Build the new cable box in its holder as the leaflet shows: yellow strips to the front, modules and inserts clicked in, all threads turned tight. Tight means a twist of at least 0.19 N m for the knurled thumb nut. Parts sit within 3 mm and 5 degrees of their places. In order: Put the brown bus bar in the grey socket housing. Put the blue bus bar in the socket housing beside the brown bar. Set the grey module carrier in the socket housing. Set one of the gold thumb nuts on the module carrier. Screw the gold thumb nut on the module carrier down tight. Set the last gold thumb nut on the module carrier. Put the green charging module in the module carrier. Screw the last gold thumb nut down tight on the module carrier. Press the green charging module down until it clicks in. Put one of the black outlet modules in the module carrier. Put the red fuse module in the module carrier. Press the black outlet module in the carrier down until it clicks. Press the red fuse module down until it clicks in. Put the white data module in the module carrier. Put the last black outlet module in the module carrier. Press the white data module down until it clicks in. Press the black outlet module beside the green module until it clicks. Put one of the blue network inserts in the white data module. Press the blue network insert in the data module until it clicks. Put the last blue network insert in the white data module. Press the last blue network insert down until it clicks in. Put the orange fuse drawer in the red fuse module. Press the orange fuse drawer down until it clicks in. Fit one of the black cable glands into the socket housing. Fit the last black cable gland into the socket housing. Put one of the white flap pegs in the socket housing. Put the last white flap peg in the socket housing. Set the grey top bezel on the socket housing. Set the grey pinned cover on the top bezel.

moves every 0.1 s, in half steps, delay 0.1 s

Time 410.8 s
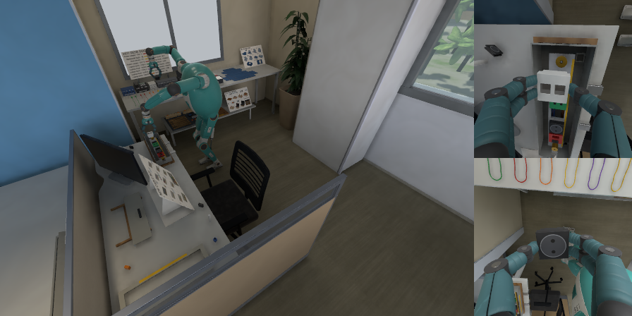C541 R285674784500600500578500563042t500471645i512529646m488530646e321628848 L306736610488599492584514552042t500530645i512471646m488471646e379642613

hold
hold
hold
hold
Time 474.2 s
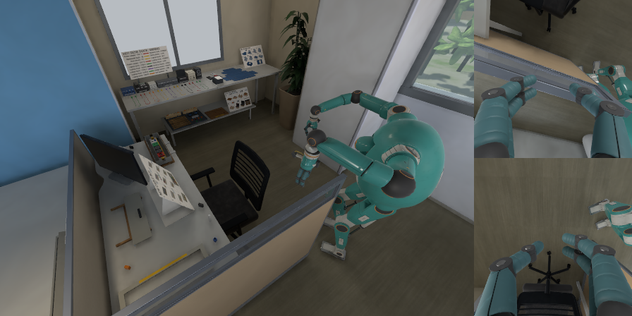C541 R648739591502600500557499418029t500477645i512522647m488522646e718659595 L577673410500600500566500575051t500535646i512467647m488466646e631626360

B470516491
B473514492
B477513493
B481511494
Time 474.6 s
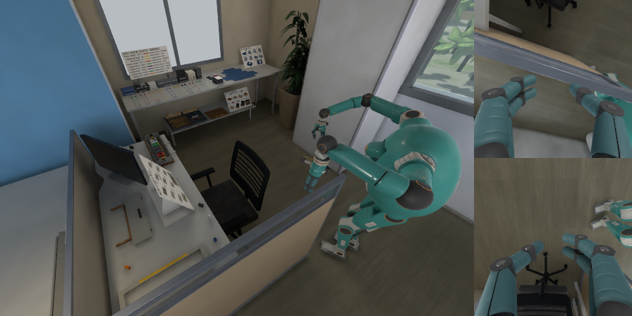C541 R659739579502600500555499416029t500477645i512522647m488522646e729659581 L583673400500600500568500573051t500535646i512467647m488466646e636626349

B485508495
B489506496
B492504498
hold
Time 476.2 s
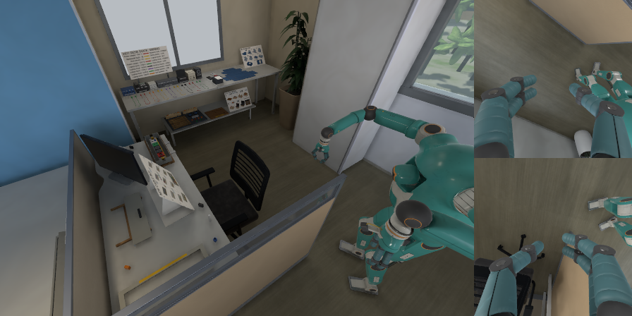C541 R641739514502600501575499434029t500477645i512522647m488522646e708659534 L616673321500600500545500589051t500535646i512467647m488466646e681626285

B472527545
B477523539
B482519531
B487514522
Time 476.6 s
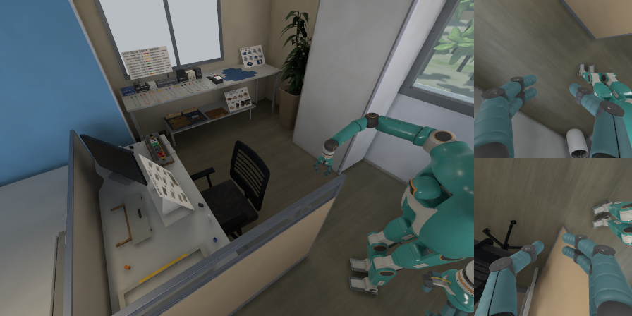C541 R636739483502600501584499446029t500477645i512522647m488522646e699659512 L638673288500600501532499595051t500535646i512467647m488466646e707626262

B492509514
hold
B503502501
B509505500
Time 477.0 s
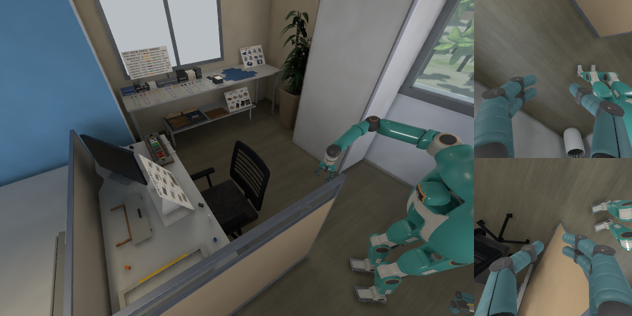C541 R635739472502600502586499450029t500477645i512522647m488522646e696659505 L647673278500600501528499596051t500535646i512467647m488466646e717626256

B514509500
B520512501
B525515502
B531519502
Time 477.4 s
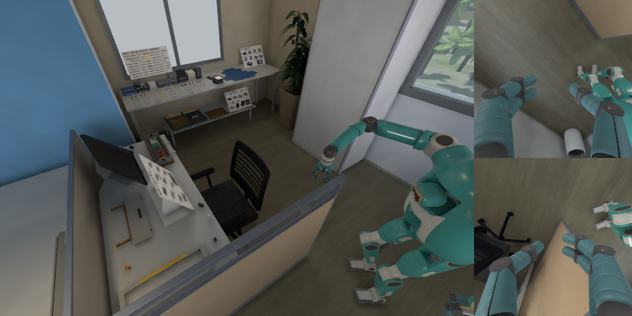C541 R628739470502600501586499450029t500477645i512522647m488522646e690659503 L640673276500600500528500596051t500535646i512467647m488466646e710626253

B535522502
B540524502
B543526502
B547529502
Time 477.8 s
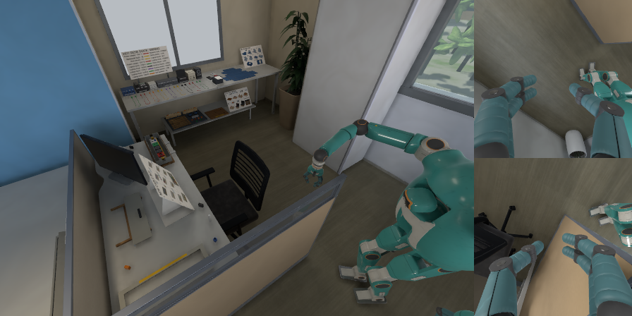C541 R611739462502600501587499450029t500477645i512522647m488522646e673659495 L624673268500600500527500596051t500535646i512467647m488466646e695626246

B551531503
B554532503
B556533503
B559535503
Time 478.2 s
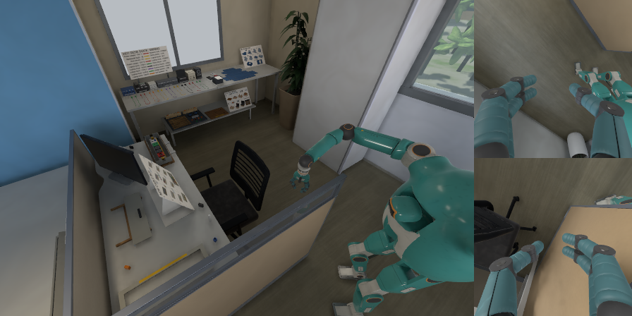C541 R587739450502600501587499451029t500477645i512522647m488522646e648659484 L601673256500600500526500596051t500535646i512467647m488466646e672626234

B561537503
B561537503
B560536503
B561537503
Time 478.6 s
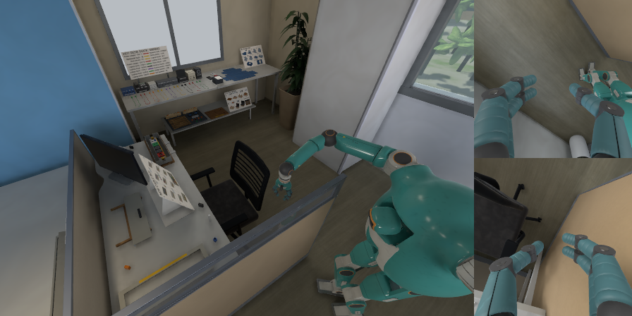C541 R558739436502600501588499452029t500477645i512522647m488522646e619659470 L574673242500600500526500597051t500535646i512467647m488466646e645626221

B560536503
B559535503
B557534503
B555533503
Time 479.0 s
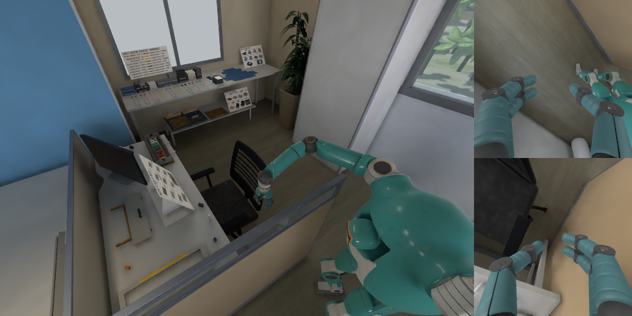C541 R528739422502600501588499453029t500477645i512522647m488522646e589659456 L547673228500600500525500597051t500535646i512467647m488466646e618626207

B552532503
B549530502
B546527502
B542525502
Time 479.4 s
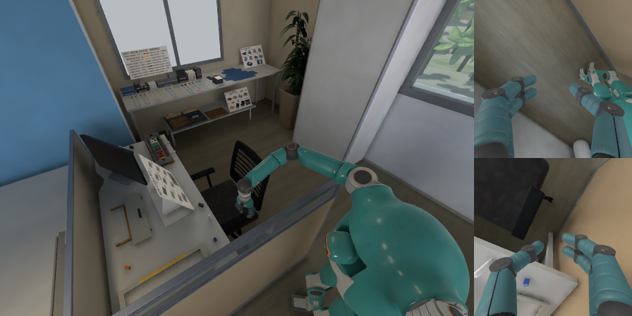C541 R503739409502600501588499453029t500477645i512522647m488522646e564659444 L523673215500600500524500597051t500535646i512467647m488466646e594626195

B537522502
B532519502
B528517501
B522514501
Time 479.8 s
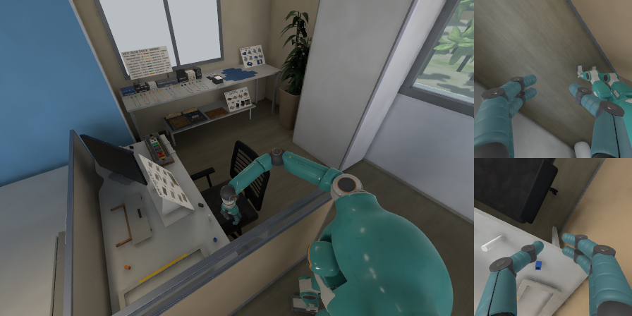C541 R485739399502600501589499454029t500477645i512522647m488522646e545659435 L506673206500600500523500597051t500535646i512467647m488466646e577626186

B517510501
B511506501
B505503500
hold
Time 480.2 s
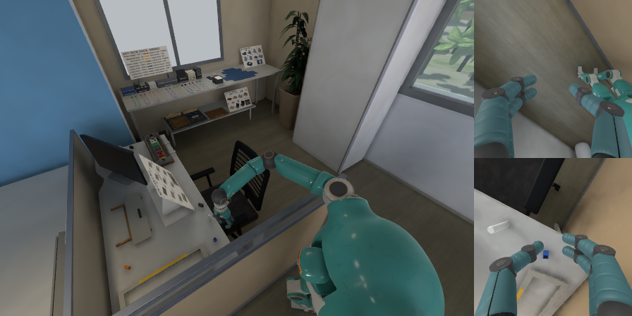C541 R476739395502600502589499454029t500477645i512522647m488522646e537659430 L498673201500600500523500597051t500535646i512467647m488466646e569626182

hold
hold
hold
R497500498500502500500
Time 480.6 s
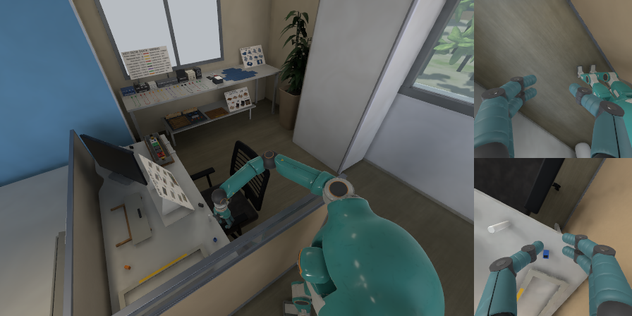C541 R477739395502600501589499454029t500477645i512522647m488522646e537659430 L498673202500600500523500597051t500535646i512467647m488466646e569626182

R488500486500510500500
R475500471499518502500
R463500457499526502500
R453502449499532502500
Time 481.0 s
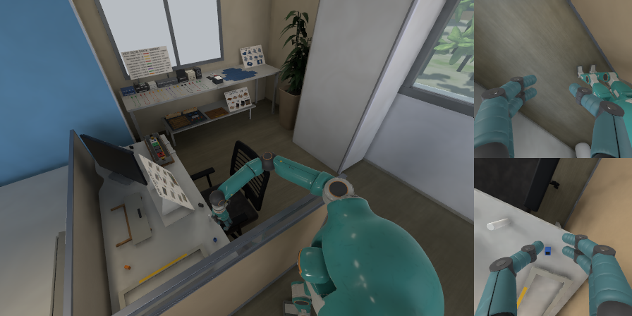C541 R474739392502600501585499448029t500477645i512522647m488522646e534660427 L498673202500600500523500597051t500535646i512467647m488466646e569626182

R453514449500532504500
R462528459500528504500
R479534476499516502500
R493532491
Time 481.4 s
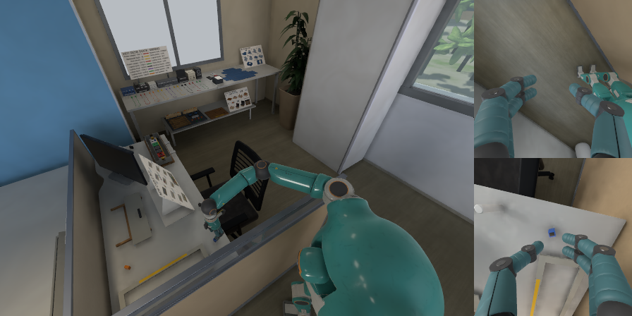C541 R464742381500600500571500429029t500477645i512522647m488522646e526664416 L498673201500600500523500597051t500535646i512467647m488466646e569626182

R500520500
hold
R500500500
hold
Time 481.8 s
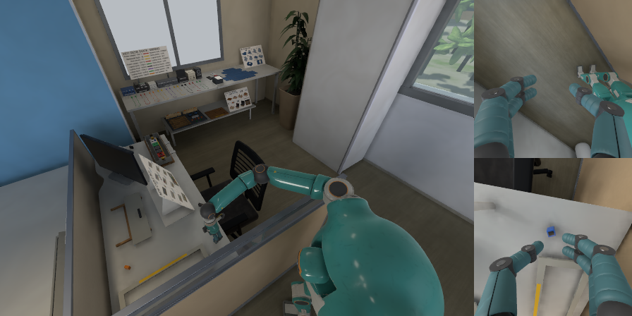C541 R463747380500600500569500428029t500477645i512522647m488522646e526667414 L498673202500600500523500597051t500535646i512467647m488466646e569626182

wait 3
R500524507
R500548512500498500500
R501552510
R498536503502498501500
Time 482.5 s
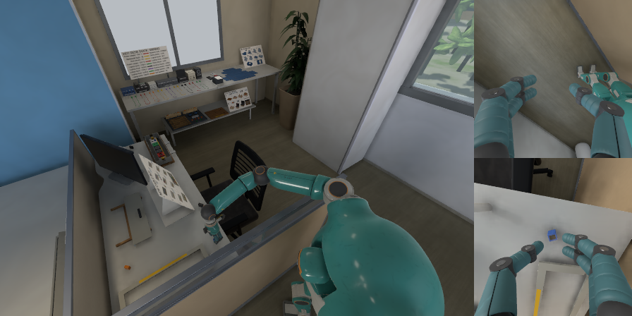C541 R463752382500600500570499428029t500477645i512522647m488522646e526670414 L498673201500600500523500597051t500535646i512467647m488466646e569626182

R500520500
hold
hold
hold
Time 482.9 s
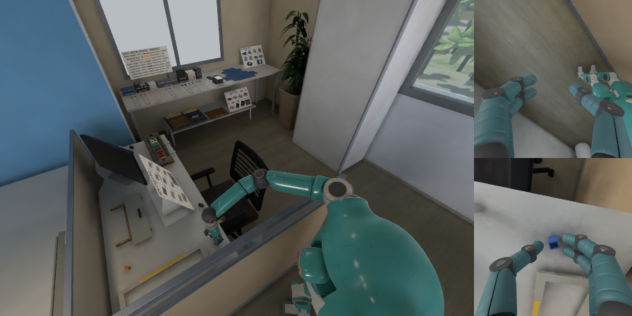C541 R463757382500600500570500429029t500477645i512522647m488522646e526672412 L498673201500600500523500597051t500535646i512467647m488466646e569626182

R500500500
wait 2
Rt500505500i500495500m500495500
hold
Rt500505500i500495500m500495500
Rt500505500i500495500m500495500
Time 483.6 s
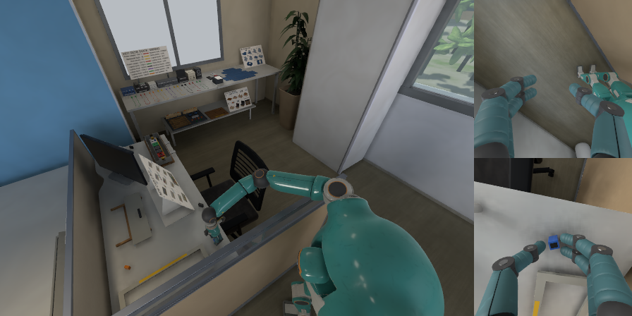C541 R463757382500600500570500429021t500481645i512518647m488518647e526672412 L498673201500600500523500597051t500535646i512467647m488466646e569626182

Rt500505500i500495500m500495500
Rt500505500i500495500m500495500
Rt500505500i500495500m500495500
Rt500499500i500500499m500495500
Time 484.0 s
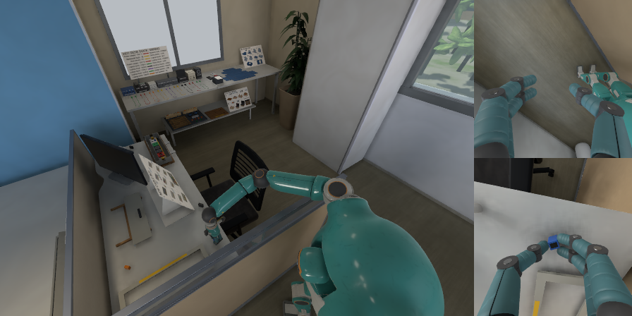C541 R463757382500600500570500429011t500486646i512514647m488513647e526672412 L498673201500600500523500597051t500535646i512467647m488466646e569626182

Rt500499500i500500499m500495500
Rm500495500
Rm500495500
Rt500504498i500498499m500498498
